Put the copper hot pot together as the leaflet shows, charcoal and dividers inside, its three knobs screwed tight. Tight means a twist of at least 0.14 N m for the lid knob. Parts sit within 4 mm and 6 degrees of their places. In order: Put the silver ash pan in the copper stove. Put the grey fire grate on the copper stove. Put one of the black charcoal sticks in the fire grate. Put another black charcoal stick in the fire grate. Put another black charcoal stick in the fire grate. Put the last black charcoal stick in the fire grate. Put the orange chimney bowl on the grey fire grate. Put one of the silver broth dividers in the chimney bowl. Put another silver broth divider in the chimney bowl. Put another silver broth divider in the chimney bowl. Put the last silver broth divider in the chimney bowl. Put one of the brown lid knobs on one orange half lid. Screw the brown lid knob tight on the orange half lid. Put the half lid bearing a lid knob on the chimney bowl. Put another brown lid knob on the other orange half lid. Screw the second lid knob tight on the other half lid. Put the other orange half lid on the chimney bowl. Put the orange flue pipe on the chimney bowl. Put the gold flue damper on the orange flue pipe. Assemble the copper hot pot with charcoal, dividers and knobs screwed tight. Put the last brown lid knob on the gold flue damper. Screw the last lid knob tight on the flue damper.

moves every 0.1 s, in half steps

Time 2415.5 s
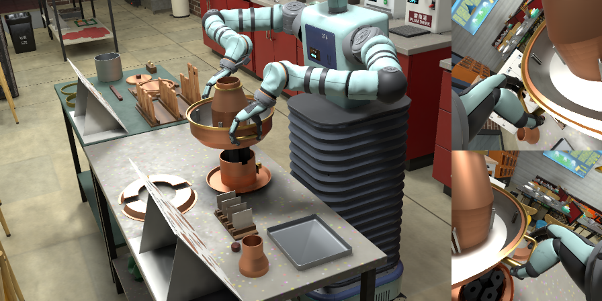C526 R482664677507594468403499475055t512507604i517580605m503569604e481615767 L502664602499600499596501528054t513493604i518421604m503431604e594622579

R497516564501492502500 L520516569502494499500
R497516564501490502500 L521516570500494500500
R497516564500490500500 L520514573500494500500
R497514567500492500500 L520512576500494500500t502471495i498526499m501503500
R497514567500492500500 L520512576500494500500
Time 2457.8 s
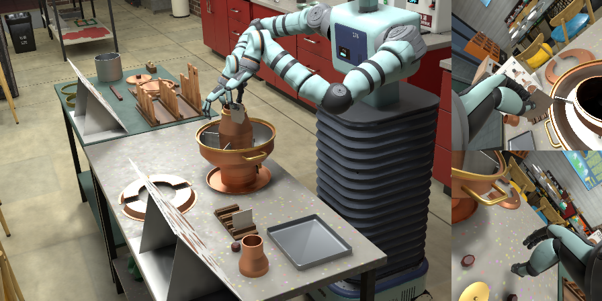C526 R479698736500600500407500463043t513511605i517567606m504568605e526637812 L499654643504600501583496556000t513465604i517455605m503457605e568643617

B446517498
B452515499
Li498519490 B460512499
B471508499
B485504500
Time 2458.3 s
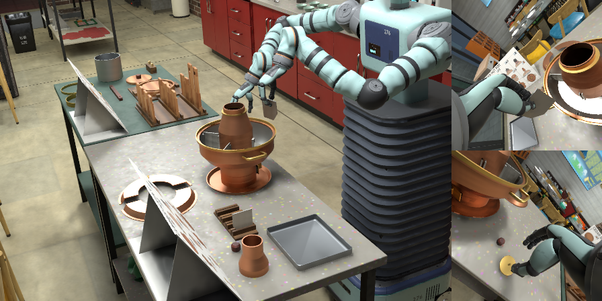C526 R502697738500600500407500463043t513511605i517567606m504568605e551638814 L521654646503600501583497556000t513465604i518455605m502456605e592643620

hold
hold
hold
hold
hold
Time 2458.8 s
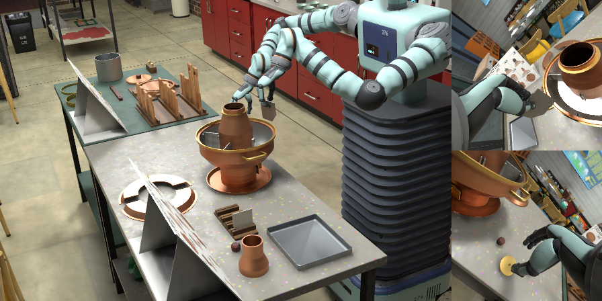C526 R501698739500600500407500463043t513511605i517567606m504568605e552638815 L521654646504600501583496556000t513465604i518455605m502456605e594643620

hold
hold
hold
hold
hold
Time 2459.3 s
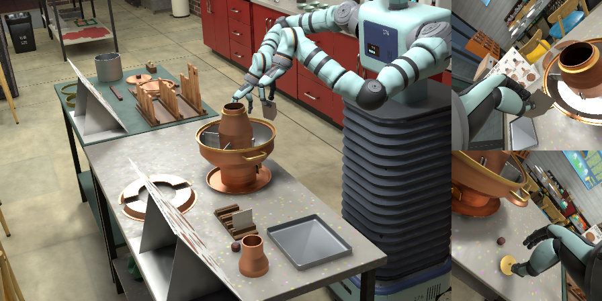C526 R501698739500600500407500463043t513511605i517567606m504568605e552638815 L521654646504600501583496556000t513465604i518455605m502456605e594643620

L501512512500486500500
L493530526500470500500
L486544536500458500500
L483554540500450500500
L485554542500450500500
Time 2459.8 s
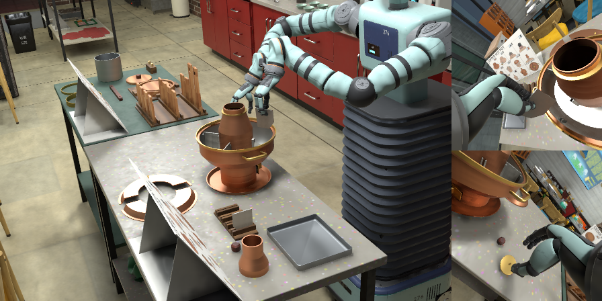C526 R502698739500600500407500463043t513511605i517567606m504568605e552638815 L517666654504600503558495581000t513465604i518455605m502456605e589644630

L486550541500454500500
L491538530500464500500e480484545
L496522519499476503500e486474522
L500508507e491484508
hold
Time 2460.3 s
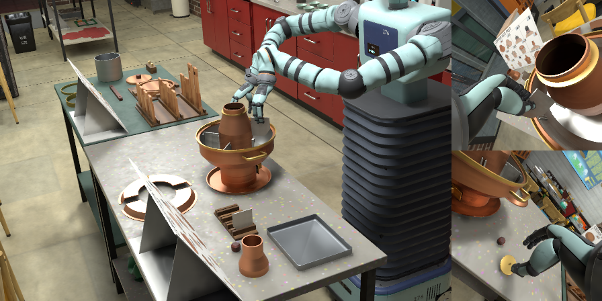C526 R502698739500600500407500463043t513511605i517567606m504568605e552638815 L514674661503600503537496593000t513465604i518455605m502456605e584641640

L504496499502500499500t501473485i498519489
hold
hold
hold
hold
hold
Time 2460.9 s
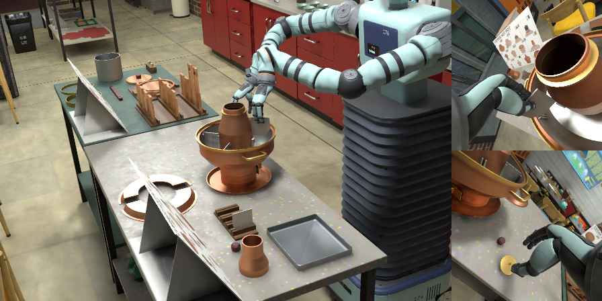C526 R502698739500600500407500463043t513511605i517567606m504568605e552638815 L514674661503600504537495593000t513465604i518456605m502456605e584641640

L504494499
hold
hold
hold
L504496499498502501500
L504498499493506504500
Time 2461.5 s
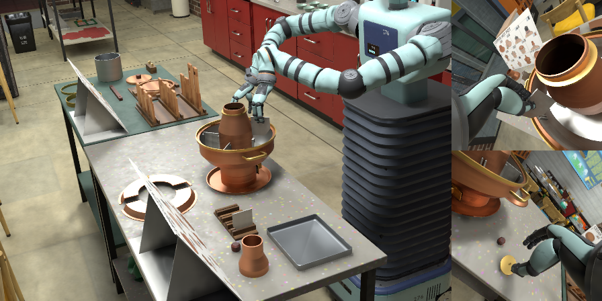C526 R502698739500600500407500463043t513511605i517567606m504568605e552638815 L514674661503600502538497592000t513465604i518456605m502456605e584641640

L507500500491508504500e500496493
L507502500491508504500
L506502501491508504500e500494493
L506500501491508504500
L504498499495506503500
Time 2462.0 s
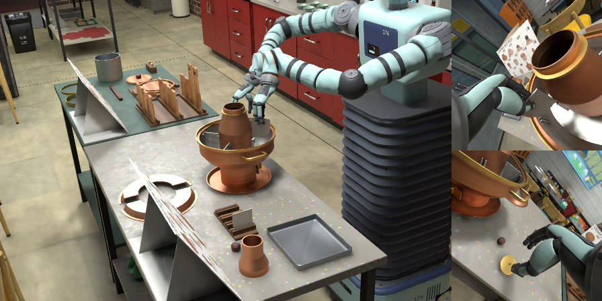C526 R502698739500600500407500463043t513511605i517567606m504568605e552638815 L515675661499600493545507589000t513465604i518456605m502456605e584641638

L504500499498504501500
L504500499
L504500499
L503502498
L502502499
